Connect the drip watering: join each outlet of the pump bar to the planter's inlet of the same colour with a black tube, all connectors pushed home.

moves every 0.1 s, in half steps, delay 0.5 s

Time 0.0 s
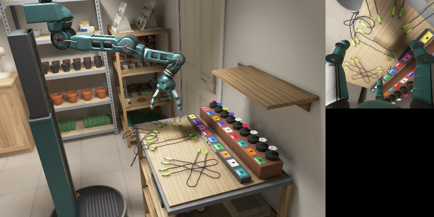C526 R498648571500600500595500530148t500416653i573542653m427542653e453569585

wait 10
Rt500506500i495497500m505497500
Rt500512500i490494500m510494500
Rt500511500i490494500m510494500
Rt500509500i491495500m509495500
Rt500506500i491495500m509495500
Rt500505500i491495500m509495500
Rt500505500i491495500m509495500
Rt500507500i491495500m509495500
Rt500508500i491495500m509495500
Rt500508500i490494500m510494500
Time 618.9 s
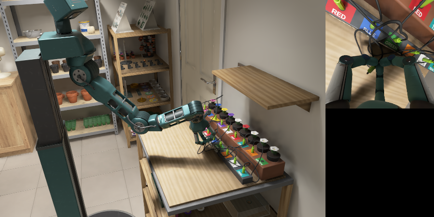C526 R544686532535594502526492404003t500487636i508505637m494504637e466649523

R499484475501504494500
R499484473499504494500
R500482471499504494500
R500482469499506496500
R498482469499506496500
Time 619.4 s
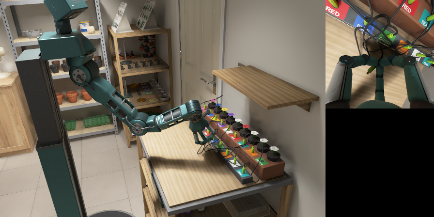C526 R544682527539592500523491403003t500487636i508505637m494504637e465649521

R499482465499506494500
R499482463501506494500
R500482461501506496500
R500480459501508496500
R500480457499508494500
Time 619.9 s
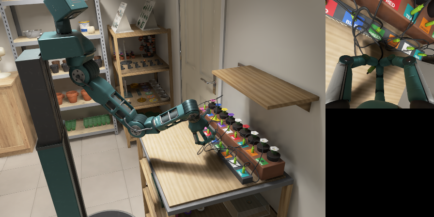C526 R544677519544590498518489402003t500487636i508505637m494504637e463650518

R499480457499508494500
R497480456501508496500
R499480457501506496500
R499482457501506496500
R498486461500508498500
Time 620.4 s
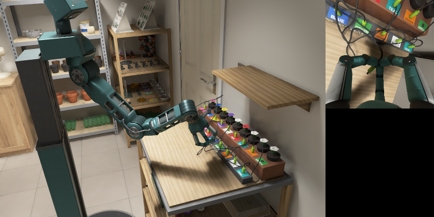C526 R544672509548588496511489401003t500487636i508505637m494504637e463649513

R497488463500508498500
R499488463500506498500
R499488465500506498500
R499490467500506498500
R498490469500506498500
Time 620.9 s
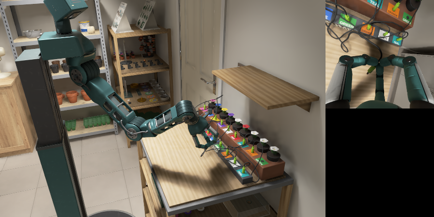C526 R544667497551586493504490401003t500487636i508505637m494504637e462648507

R500490469
R499492473502504500500
R500494478502504500500
R500496480502504500500
R500496480502504500500
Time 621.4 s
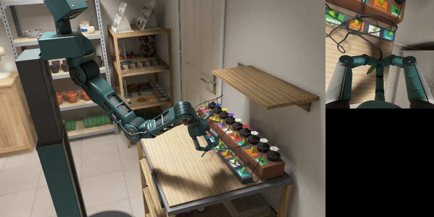C526 R543664487552585491498490401003t500487636i508505637m494504637e462646503

R501496484502504500500
R501496486
R500498488500502500500
R500500490502502500500
R502498492
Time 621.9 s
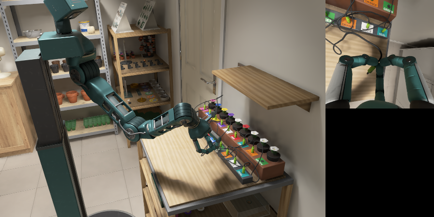C526 R543662480552585490494492400003t500487636i508505637m494504637e463643499

R501498494500502500500
hold
hold
hold
R512500502499500494500
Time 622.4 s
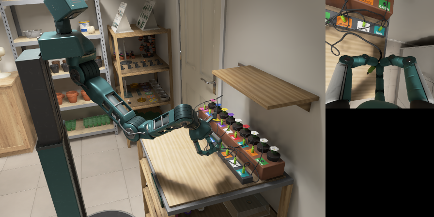C526 R543662477551585490492493401003t500487636i508505637m494504637e463642497

R524500503500502488500
R534502505499502484500
R540502504498504479500
R536500503498504479500
R526500503499502485500
R514500501500502492500
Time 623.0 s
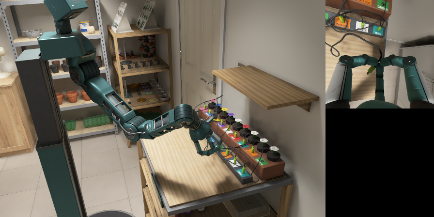C526 R545662476553584489491493401003t500487636i508505637m494504637e463642496

hold
hold
hold
hold
R500498502
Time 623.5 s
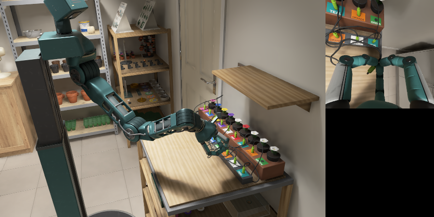C526 R554662477565575487488494401003t500487636i508505637m494504637e462643499

Re502506498
Re505510497
R500498500e505512497
Re507514495
Re507516495
Re509518494
Re509520494
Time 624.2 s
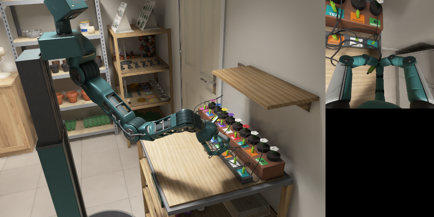C526 R555662477566574487487494401003t500487636i508505637m494504637e462644499

Re512522492
R500498500e512522492
Re512522492
Re512520492
Re512520492
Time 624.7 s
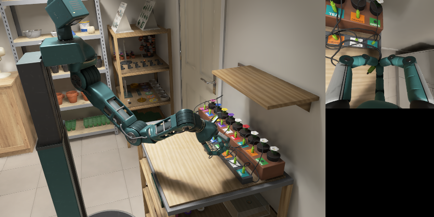C526 R555661477566574487487494401003t500487636i508505637m494504637e464648498

Re512520492
Re512520492
Re512518492
Re512518492
R500500500e512518492
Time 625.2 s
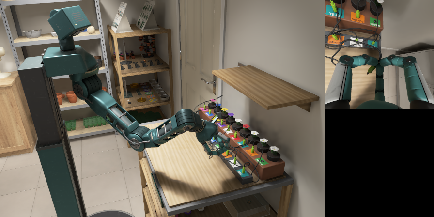C526 R555661477566574487487494401003t500487636i508505637m494504637e467654496

Re512516492
Re511514494
R500500500e509512494
Re507510495
Re505508497
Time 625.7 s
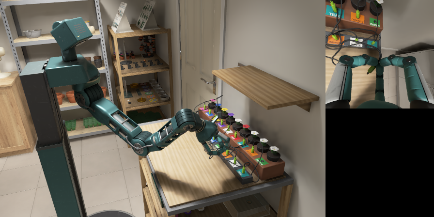C526 R555661477566574487487494401003t500487636i508505637m494504637e471660494

R500502500
Re502504498
hold
hold
hold
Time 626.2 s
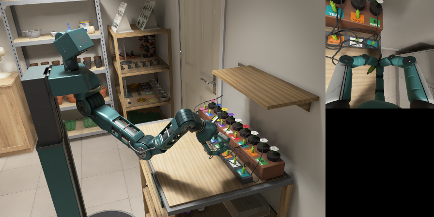C526 R555661477566574487487494401003t500487636i508505637m494504637e473663492

hold
R516498503500502492500
R538496506501504484500
R566492507502506472500
R588488508500510459500
